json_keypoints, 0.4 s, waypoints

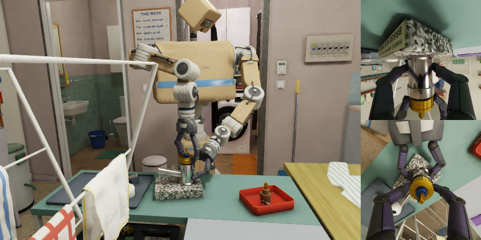R 478 -152 130, -1 0 -100, 88 47 -1, 43, tips 0 -29 145, 0 31 146. L 480 -150 61, 53 -73 -42, 81 59 0, 44, tips 0 29 145, 0 -31 146. Base. Camera 1307 -333 448, -96 19 -21, 20 98 -3
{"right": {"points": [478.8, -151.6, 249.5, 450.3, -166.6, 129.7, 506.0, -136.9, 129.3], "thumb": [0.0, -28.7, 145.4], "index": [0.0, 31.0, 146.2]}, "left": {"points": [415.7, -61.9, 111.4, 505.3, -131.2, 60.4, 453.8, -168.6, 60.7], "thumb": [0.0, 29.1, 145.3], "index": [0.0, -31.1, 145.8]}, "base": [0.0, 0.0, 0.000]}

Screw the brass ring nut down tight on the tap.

{"right": {"points": [480.7, -151.1, 250.1, 456.3, -152.1, 130.2, 504.2, -150.3, 130.1], "thumb": [0.0, 2.6, 132.1], "index": [0.0, -15.1, 123.5]}, "left": {"points": [416.1, -59.5, 108.5, 499.8, -132.3, 56.7, 460.6, -161.2, 56.8], "thumb": [0.0, -3.1, 131.7], "index": [0.0, 14.9, 124.0]}}
